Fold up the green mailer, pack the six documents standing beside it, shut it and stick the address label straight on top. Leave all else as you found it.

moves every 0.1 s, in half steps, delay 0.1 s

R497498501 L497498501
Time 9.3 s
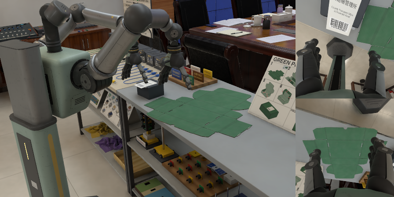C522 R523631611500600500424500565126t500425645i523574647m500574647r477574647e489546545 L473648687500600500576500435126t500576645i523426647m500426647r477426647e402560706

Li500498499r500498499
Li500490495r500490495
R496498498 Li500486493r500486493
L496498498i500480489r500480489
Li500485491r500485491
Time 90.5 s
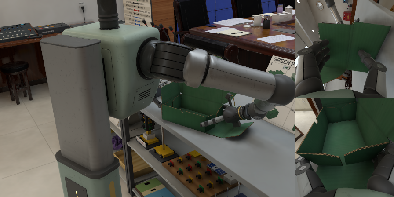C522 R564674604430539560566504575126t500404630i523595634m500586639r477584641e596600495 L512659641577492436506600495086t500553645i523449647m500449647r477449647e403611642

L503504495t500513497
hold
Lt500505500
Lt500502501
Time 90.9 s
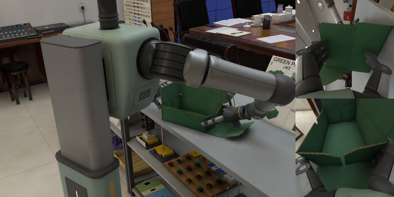C522 R564674604430539560566504575126t500403630i523593635m500585639r477583641e596600495 L512659641577492436506600495098t500563643i523448647m500447647r477447647e403611642

Rt500504503i500498501m500498501r500495502 L501500494500500500500t500494502i500501500m500502500r500501500
Rt500501501i500499500m500499500r500498501 L507498490506500510500t500487502i500504500m500505500r500505500
Rt500499500i500501500m500501500r500501500 L512496486516500520500t500483501i500508500m500509500r500508500
Rt500500499m500501500r500501500 L517492484524500527500t500484501i500510500m500511500r500510500e500434530
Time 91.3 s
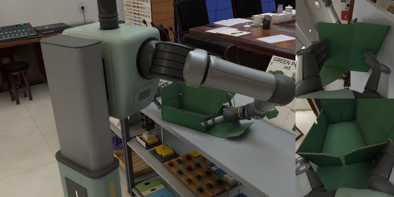C522 R564674604430539560566504575126t500402629i523594634m500586639r477584640e596600495 L513660640577502436498600501087t500556644i523451647m500452646r477451647e402606644

Rt500500499i500501499m500501499r500501499 L519496481528500533500i500511500m500511500r500511500
Rt500500499i500500501m500500499 L522500480534500539500t500490501i500505500m500505500r500505500
Rr500500499 L520502479538502543500t500491500i500505500m500505500r500505500
L516504483532502538500t500490500i500504500r500504500
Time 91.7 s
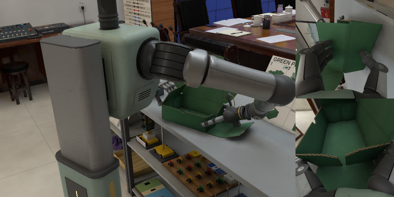C522 R564674604430539560566504575126t500400626i523599632m500588637r477586639e596600495 L517661637571538441470592524069t500547645i523460647m500461646r477460647e403591650

Rt500501502 L512506486527502530500t500496500m500503500
Rt500500501i500501499m500502500r500501500 L507508490523500526500t500482498i500511498m500511499r500511498
Rt500503503m500501500r500499501 L506506492520500522500t500484498i500509499m500510499r500509499
Rr500499501 L504506493516500520500t500488499m500508499
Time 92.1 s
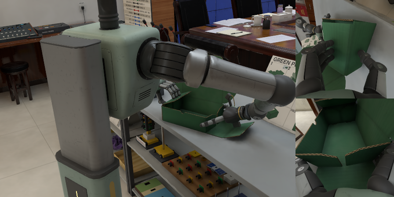C522 R564674604430539560566504575126t500398626i523601630m500590636r477587638e596601495 L519663635562561450453580538055t500541645i523468646m500468646r477468646e407585652

Ri500497502m500497502r500498502 L504506493516502520500t500494500i500503500m500504500r500503500
Ri500496503 L504506493516502517500t500497500i500501500m500502500r500501500
L503506495514500517500
Rt500502502i500499501m500499501r500499501 L500506496509500512500e527484505
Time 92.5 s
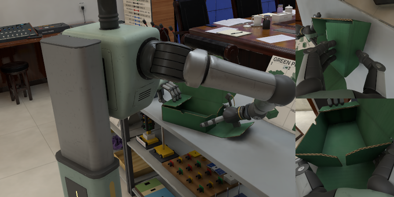C522 R564674604430539560566504575126t500399626i523600631m500589637r477587639e596600495 L519664635553573456444568546050t500539645i523470646m500470646r477470646e412581653

Rt500501501m500499500r500499500 L500504496506500506500t500495499i500503500m500503500r500502500
Rm500499500r500500499 L499504497503500504500t500496500
Lt500497500i500502500
Rt500501500i500499500 Lt500499501i500500501m500501501r500501501
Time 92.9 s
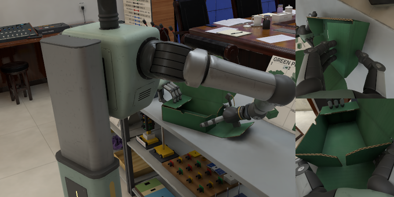C522 R564674604430539560566504575126t500399626i523600630m500590636r477587638e596600495 L519664635551575458442566548048t500538644i523471646m500471646r477471646e414580654

Rt500501501i500498501r500499501 Lr500500501
Rt500503502i500497502m500498501r500498501 L497502496502500501500t500497500i500501500m500502500r500501500
Rt500503503m500497502r500497502 L498504492506500506500t500496500i500502500r500502500
L496506486511498513500t500495499i500504499m500504499r500503499
Rr500499501 L499508486514498517500r500503500
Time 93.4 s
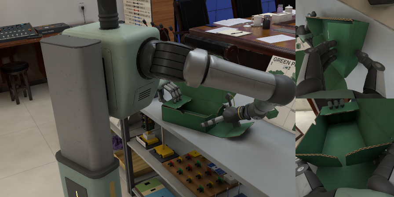C522 R564674604430539560566504575126t500399626i523599631m500589637r477586639e596600495 L519665634549578461440563549047t500537645i523472646m500472646r477472646e415578654

Ri500499501m500499501 L501508489515500519500i500502500m500503500
Rt500503502r500500499 L500510491516500520500t500496500
Rt500502502m500501500r500501499 L499512493516500520500
Ri500501500 L498512495517500523500
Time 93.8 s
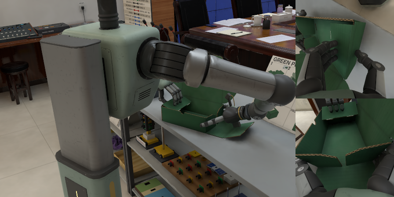C522 R564674604429539559566504575126t500399625i523599631m500589637r477586639e596600496 L519666633538588470432548555042t500535644i523474646m500475646r477474646e424575655

Ri500500501m500499501r500499501 L497510496517500523500t500496500i500503500m500502500r500502500
Rt500503503i500498501m500498501 L496508498515500519500t500496500r500503500
Rt500504503i500496503r500498501 L497508501511500513500t500496500i500503500m500503500
L495516502500500500500t500496500m500503500r500503500
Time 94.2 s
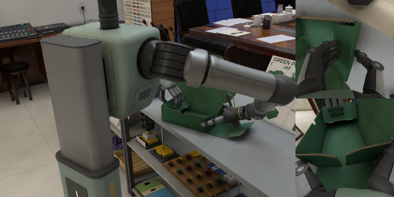C522 R564674604429539559566504575126t500398625i523600631m500590637r477586639e596600496 L519668633525595480426532559038t500533644i523476646m500476646r477476646e433572654

Rt500503502i500499501 L491526504491500488500t500496500i500502500
L490532506485500481500
Rt500503503i500498502 L490528506485500481500t500495499i500503500m500503500r500502500
Rt500504504i500497503m500498501 L494518503491500488500t500495499m500504500r500503500
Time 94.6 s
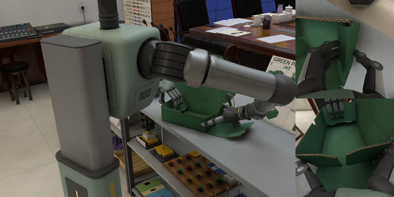C522 R564674604430539559566504575126t500399625i523600631m500590637r477586639e596600495 L518672633533591474429542557035t500531644i523477646m500478646r477478646e425578654

Ri500496503r500499501 Lt500494499i500504499r500503499
L498504499t500494499m500504499r500504499
Lt500495500i500503500r500503500
Ri500498501 Lt500497500i500501500m500502500r500501500
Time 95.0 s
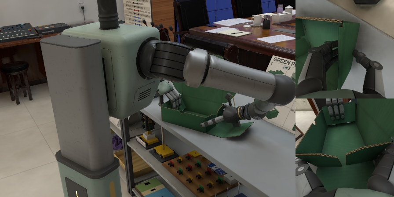C522 R564674604430539559566504575126t500399626i523599632m500589637r477586639e596600496 L518674634536589471431546555030t500529644i523480646m500480646r477480646e424579654

hold
Rm500499500 L498502499503500499500i500501500
L497502496515498501500t500491498i500505499m500506499r500504499e511490501
L497502494528496503500t500489497i500506498m500507498r500506498
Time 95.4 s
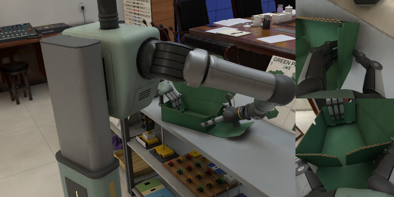C522 R564674604429539559566504575126t500399626i523598631m500589637r477586639e596600496 L518674634536589473431545556030t500528644i523480646m500480646r477480646e424578654

Ri500498502 L498500492532494504500t500487497i500507498m500508498r500507498
L498498492535492503500t500487497i500506499m500507498
L498498492537494504500t500486496
L498496492537494504500t500484495i500505499m500506498r500504499
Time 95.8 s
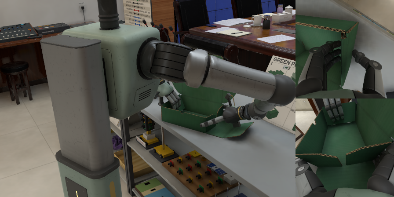C522 R564674604429539559566504575126t500399626i523599631m500589637r477586639e596600496 L518674633534594500426526562024t500526644i523484645m500485645r477485645e429576654

L498496492537494504500t500484495i500506499m500506499
L499498493537494504500t500483495i500507499m500507499r500504500
L499498493537492504500t500483495i500507499r500505499
L499496493534494505500t500482494i500507499m500506499r500505499e585494482
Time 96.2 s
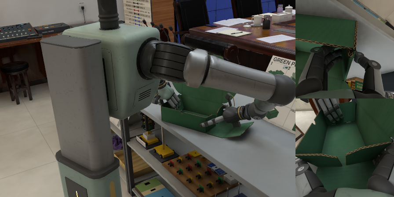C522 R564674603429539559565504576126t500399626i523599632m500589637r477586639e596600496 L517674632531592522423510563018t500524644i523486645m500488645r477488645e442575653

L498496495521498502500t500482494i500507499m500506499r500505499
L496498498
L494500503504500500500t500482493m500505498
L494500503t500482493i500506498m500506498r500504499
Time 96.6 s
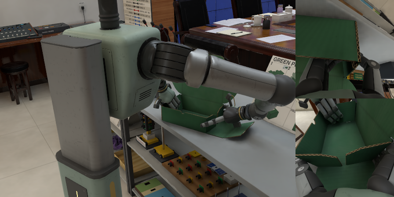C522 R564674603429539559565504576126t500399626i523598632m500589637r477586639e596600496 L517674632529590534422502562014t500522644i523488645m500490645r477491644e448575651

L495498502
Lr500505498
Rm500499501 L496496503t500483493
L496498503
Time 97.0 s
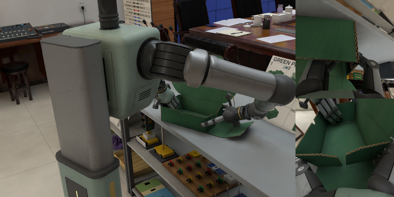C522 R564674603429539559565504576126t500399626i523598632m500588637r477586639e596600496 L516674633529589534422501562012t500521644i523489645m500491645r477492644e447575652

L496498503
L496498503
L496496503
R497498501 L496496503
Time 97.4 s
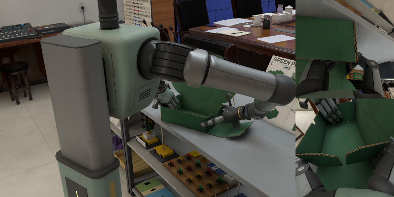C522 R564674604429539559565504576126t500400627i523598632m500588637r477586639e596600496 L516674633529589534422501562011t500520644i523489645m500491645r477492644e447575652

hold
Rt500504503m500498501 L497498501t500484494i500506499m500507498r500506498
hold
hold
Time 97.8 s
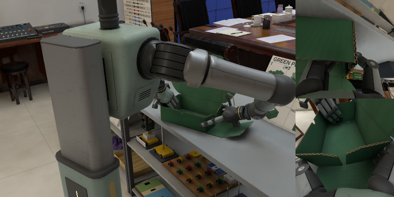C522 R563674604429539559566504575126t500400627i523598632m500588637r477586639e596600496 L516674633529589535422501562009t500518644i523490645m500491645r477492645e446575652

Ri500498501 Li500506499m500507498r500507497
hold
hold
Rm500498502
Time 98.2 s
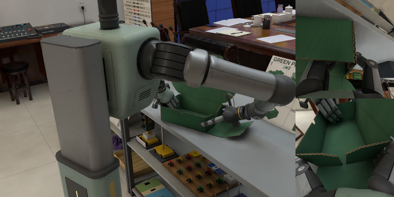C522 R564674604429539559566504575126t500401627i523597633m500588637r477586639e596600496 L516674633529589535422501562008t500518644i523491646m500492645r477493644e446575652

Lt500480492i500508497m500509497r500510496
R496498498i500500501 L498500499t500473486i500512495m500513494r500514493
R493498496t500502502 L498502499t500473486
R491498495 L499502497t500473485i500511495m500513494r500515493
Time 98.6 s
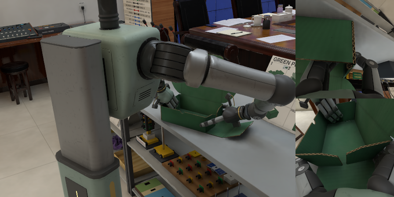C522 R564674603430539559566504575126t500401627i523598632m500589637r477586639e596600495 L516674634528589535422501562004t500516643i523493645m500494645r477494644e446575652

R489498494i500497501 L499502497t500474486i500510496
Ri500497502 Lr500515493
hold
Ri500500501m500496502r500498501 L501498498
